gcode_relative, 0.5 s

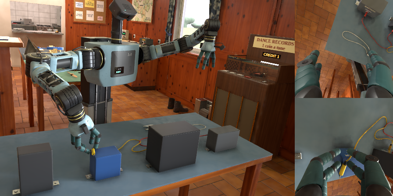R 416 -491 109, 4 38 -93, 25 89 37, 15, tips 19 -15 131, 19 15 131, -19 15 131, -19 -15 131. L 487 277 359, 0 0 -100, 0 -100 0, 112, tips 19 66 131, 19 -66 131, -19 -66 131, -19 66 131. Base. Camera 1073 -1051 571, -56 77 -29, 79 61 9

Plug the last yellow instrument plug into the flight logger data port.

T1 G91 G1 X0.1 Y0.0 Z0.0 A0.0 B0.0 C0.0 S14.3
